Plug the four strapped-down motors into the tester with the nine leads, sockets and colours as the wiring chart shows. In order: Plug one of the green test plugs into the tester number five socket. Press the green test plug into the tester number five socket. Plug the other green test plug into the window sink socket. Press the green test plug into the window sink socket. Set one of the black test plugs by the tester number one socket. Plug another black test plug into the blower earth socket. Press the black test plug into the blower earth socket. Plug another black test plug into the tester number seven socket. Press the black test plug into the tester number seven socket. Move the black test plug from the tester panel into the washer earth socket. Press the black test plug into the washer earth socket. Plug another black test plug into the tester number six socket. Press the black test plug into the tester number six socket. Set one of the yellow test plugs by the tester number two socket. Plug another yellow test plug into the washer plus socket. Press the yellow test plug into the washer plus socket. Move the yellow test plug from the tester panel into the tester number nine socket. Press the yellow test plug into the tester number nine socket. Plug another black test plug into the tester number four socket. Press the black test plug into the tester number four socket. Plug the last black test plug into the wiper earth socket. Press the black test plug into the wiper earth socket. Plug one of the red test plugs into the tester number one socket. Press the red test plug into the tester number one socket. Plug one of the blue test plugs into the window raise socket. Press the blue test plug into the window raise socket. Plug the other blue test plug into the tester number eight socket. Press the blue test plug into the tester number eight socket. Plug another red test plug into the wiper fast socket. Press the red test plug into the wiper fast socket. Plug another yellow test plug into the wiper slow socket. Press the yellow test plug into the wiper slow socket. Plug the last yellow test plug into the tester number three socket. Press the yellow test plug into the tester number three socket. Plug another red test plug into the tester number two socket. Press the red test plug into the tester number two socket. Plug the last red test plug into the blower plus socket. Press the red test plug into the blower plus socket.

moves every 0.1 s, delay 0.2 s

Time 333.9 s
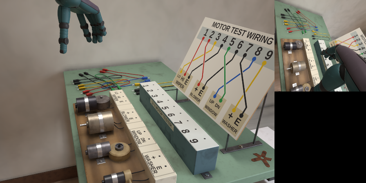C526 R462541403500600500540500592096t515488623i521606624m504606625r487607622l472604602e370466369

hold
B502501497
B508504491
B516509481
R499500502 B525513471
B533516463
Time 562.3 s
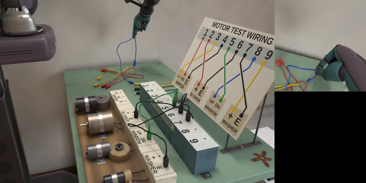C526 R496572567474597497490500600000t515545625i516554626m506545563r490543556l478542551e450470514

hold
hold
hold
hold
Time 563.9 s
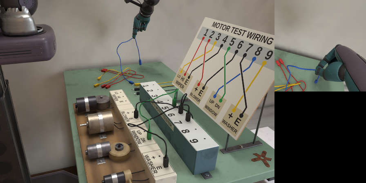C526 R496573567474597497490500599000t515545625i516554626m506545563r490543556l478542551e450470514

hold
hold
hold
hold
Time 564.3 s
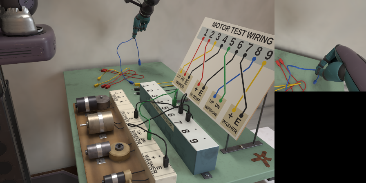C526 R496573567474597497490500599000t515545625i516554626m506545563r490543556l478542551e450470514

hold
hold
hold
R483498495500505502500
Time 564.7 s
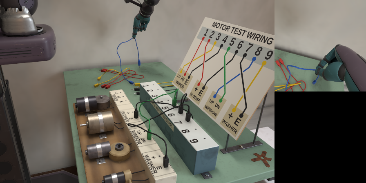C526 R496573567474597497490500599000t515545625i516554626m506545563r490543556l478542551e450470514

R467497491500510503500
R452496487500514504500
R447496485500516505500
R446497483500517505500
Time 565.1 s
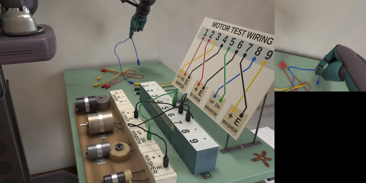C526 R487572565471596500499500600000t515545625i516554626m506545563r490543556l478542551e445464513

R446497482500517505500
R446497481501517505500
R445498480501517505500
R446500478501517505500
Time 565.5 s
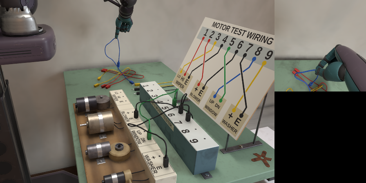C526 R469571560466594507519500598000t515545625i516554626m506545563r490543556l478542551e435454507

R447501476501517505500
R449505474502517505500
R450509472502516505500
R453514472502516505500
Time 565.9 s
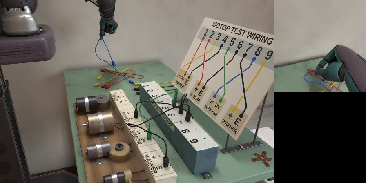C526 R451571553463592516539500592000t515545625i516554626m506545563r490543556l478542551e428447500

R458517472502515505500
R465518476502514504500
R473517480502511503500e498512523
R484511486501507501500e498510519
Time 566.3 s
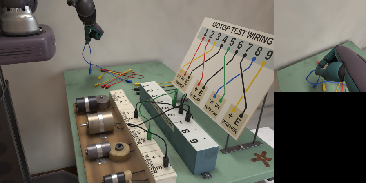C526 R436577544462589525555500584000t515545625i516554626m506545563r490543556l478542551e425447502

Re499506511
hold
hold
R499500499
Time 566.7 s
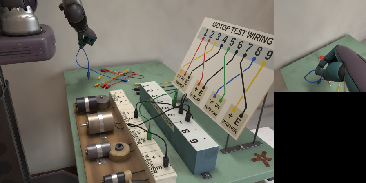C526 R432579541463588528560500580000t515545625i516554626m506545563r490543556l478542551e425449506

hold
hold
hold
hold
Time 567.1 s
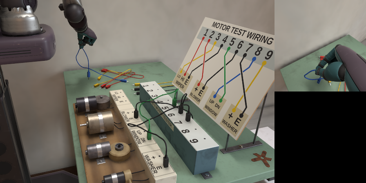C526 R432580541463588528560500580000t515545625i516554626m506545563r490543556l478542551e425449507

hold
Re505499495
Re513498488
Re521498481
Re525498478
Re525499477
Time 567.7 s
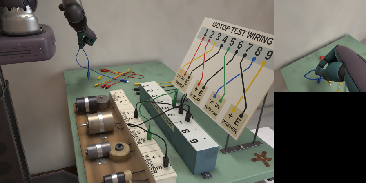C526 R432580541463588528560500580000t515545625i516554626m506545563r490543556l478542551e428449504

R500499499e525500477
Re525501477
Re525502476
Re524504476
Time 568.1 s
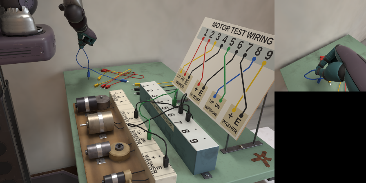C526 R432580541463588528560500580000t515545625i516554626m506545563r490543556l478542551e437448496

Re524505476
Re524506476
R500499500499501498500e514503484
R501499504495502493500e490495502
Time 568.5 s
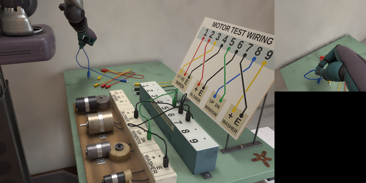C526 R432580541463588528560500580000t515545625i516554626m506545563r490543556l478542551e445450488

R500499508491503488500
R500499511488504485500
R500499511487504484500
R501499511486504484500
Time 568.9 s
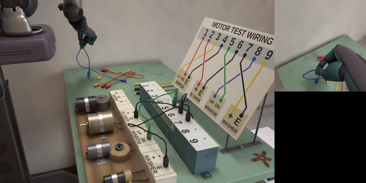C526 R433580543471593523562500579000t515545625i516554626m506545563r490543556l478542551e438447491

R501499511486504484500
R501499512486504484500
R501499512486505484500
R501499512486505484500
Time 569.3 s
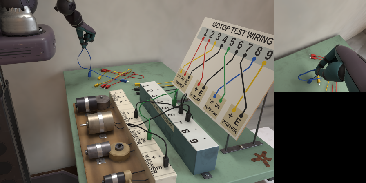C526 R434580546490599508566501576000t515545625i516554626m506545563r490543556l478542551e418444500

R500499511487506486500
R498500507492511491500
R498501503497516497500
R498502500501520500500t503518493
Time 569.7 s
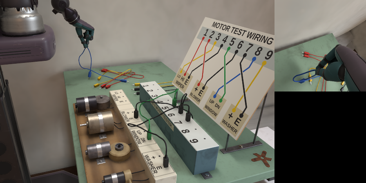C526 R435580550507599492570501571000t514545625i516554626m506545563r490543556l478542551e396446507

R498503499502521501500
R497503499503522501500t503517493
R496503499502522501500
R497503499502522501500
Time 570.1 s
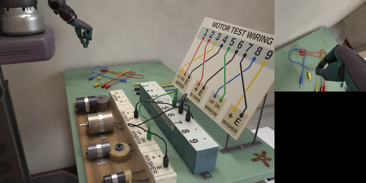C526 R434581551506599491584500554000t514545625i516554626m506545563r490543556l478542551e391448510

R497503498502521501500t503514493i503484493
R497503498503521501500t501505497i501494498m500501498r499501498l500501498
R496502498503518501500t501502498i500497499m500500501r499500500l501500500
R497501499502512501500t501502498m500499503r500499502l501499502
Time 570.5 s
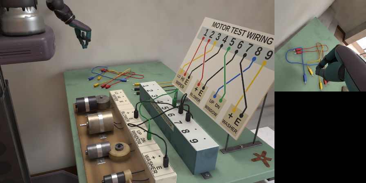C526 R433582551502600493595500531000t514544624i518553626m506545563r490543556l478542551e392449512

Rm500498505r500498504l501498504
Rr500499504
Rm500500503l500499502
hold
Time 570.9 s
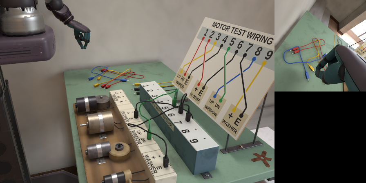C526 R432583551501600495598500517000t514542623i517553626m506544566r490542558l478541553e392450513

Rm500500501r500500501l501500501
Rl501500501
hold
R501499499
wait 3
